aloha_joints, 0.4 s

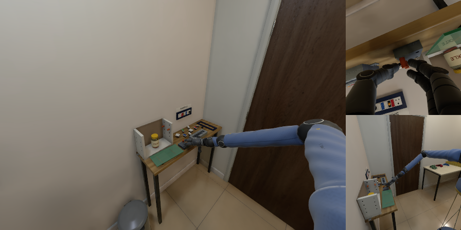R joints 90 62 -123 96 3 -8 25, 951 -405 52, 78 37 -50, -20 91 36, 19, tips 0 -22 177, 15 20 178, -15 20 178. Torso joints 707. Base. Camera 145 -34 737, 87 -25 -42, -27 -96 0
[1.567, 1.082, -2.145, 1.667, 0.051, -0.138, 0.444, 0.12, 0.000, -0.022, 0.177, 0.015, 0.020, 0.178, -0.015, 0.020, 0.178, 0.707, 0.000, 0.000, 0.000]

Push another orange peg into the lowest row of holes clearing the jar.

[1.566, 1.083, -2.145, 1.669, 0.052, -0.139, 0.443, 0.08, 0.000, -0.017, 0.177, 0.015, 0.015, 0.178, -0.015, 0.014, 0.178, 0.707, 0.000, 0.000, 0.000]
